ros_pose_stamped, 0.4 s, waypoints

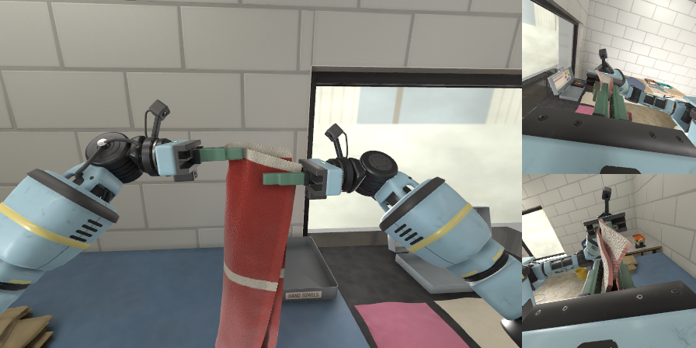R 585 -48 1282, -3 100 0, 100 3 -1, 23. L 582 12 1329, 0 -100 4, -100 0 1, 5. Base. Head -4 14. Camera 197 -6 1385, 97 -7 -24, -7 -100 0
right_pose: {position: {x: 0.5852, y: -0.0478, z: 1.2823}, orientation: {x: -0.495, y: -0.506, z: -0.491, w: 0.508}}
right_gripper: {position: 0.0232}
left_pose: {position: {x: 0.5824, y: 0.0116, z: 1.3289}, orientation: {x: 0.492, y: -0.489, z: 0.507, w: 0.512}}
left_gripper: {position: 0.0052}
base: {forward: 0.0000, left: 0.0000, turn_left: 0.000}
head: {pan: -0.070, tilt: 0.244}

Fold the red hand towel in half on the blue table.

right_pose: {position: {x: 0.5846, y: -0.0477, z: 1.2823}, orientation: {x: -0.493, y: -0.508, z: -0.491, w: 0.507}}
right_gripper: {position: 0.0202}
left_pose: {position: {x: 0.5822, y: 0.0115, z: 1.3293}, orientation: {x: 0.491, y: -0.489, z: 0.508, w: 0.512}}
left_gripper: {position: 0.0000}
base: {forward: -0.0002, left: 0.0000, turn_left: 0.000}
